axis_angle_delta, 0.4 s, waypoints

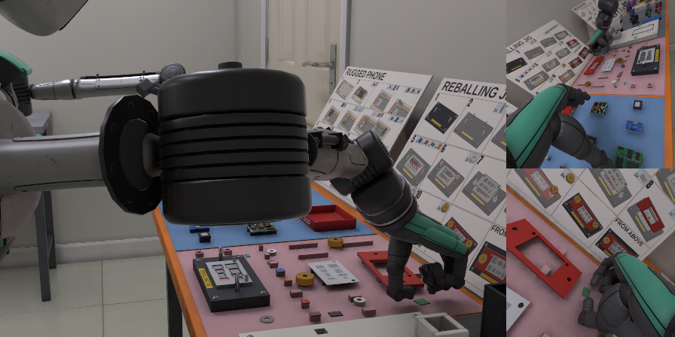R 668 -90 5, 4 1 -100, 100 8 4, 11, tips 17 27 106, 18 62 107, 7 43 74, -10 40 66, -21 39 59. L 478 321 89, 0 -30 -96, -63 75 -23, 96, tips 15 12 123, 21 -106 124, 4 -106 125, -13 -107 122, -28 -104 102. Base. Camera 276 -734 335, 24 95 -21, 97 -25 0

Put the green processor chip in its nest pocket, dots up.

right position: 0.0 -0.1 -1.4; gripper: 0.9; thumb: 0.1 0.4 0.0; index: 0.0 0.2 0.0; middle: -0.1 0.0 0.0; ring: 0.0 0.0 0.1; little: 0.0 -0.1 0.0
left position: 0.0 0.0 0.0
base: 0.0 0.0 0.0
